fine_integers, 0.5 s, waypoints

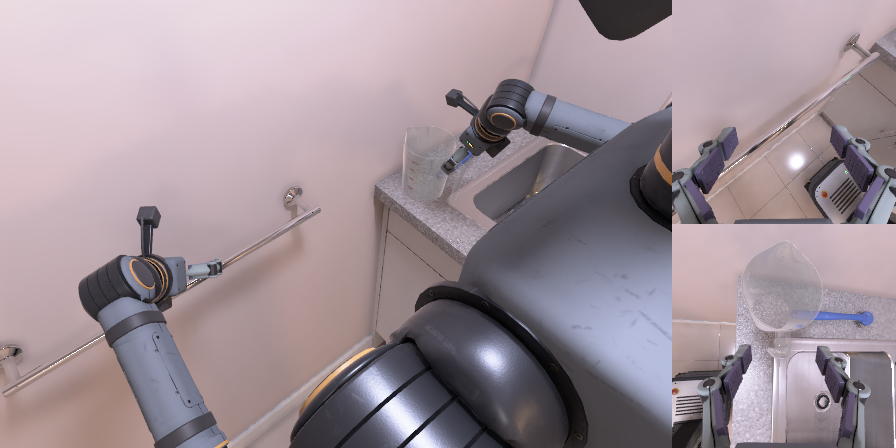R 467 -403 169, 43 -22 -87, 0 -97 25, 79. L 560 194 191, 52 -44 -73, -60 -80 5, 106. Camera 33 291 826, 52 -42 -75, -63 -77 -1
46699,-40292,16929,28252,802,6420,7883,55991,19372,19058,25614,-8312,9816,10599

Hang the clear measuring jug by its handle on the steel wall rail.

47838,-40955,13632,30289,-202,8072,4961,55964,19303,19078,25618,-8315,9828,10600
